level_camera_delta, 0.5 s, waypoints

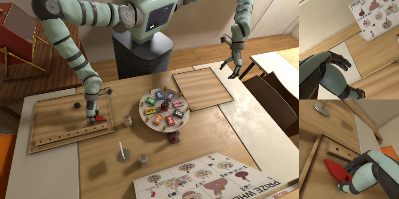R -237 684 327, 0 100 0, -21 0 -98, 24, tips 13 20 105, 18 56 106, 4 56 106. L 434 514 527, -27 96 -13, -40 1 92, 57, tips 13 -4 104, 18 -74 105, 4 -74 105. Base. Camera 706, 5 83 55, 100 -7 0

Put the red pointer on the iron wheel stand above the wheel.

R500500500500500500483t502520494i499487496m500495498 L500500500500500500501t500500500i500500500m500500500 B500500500
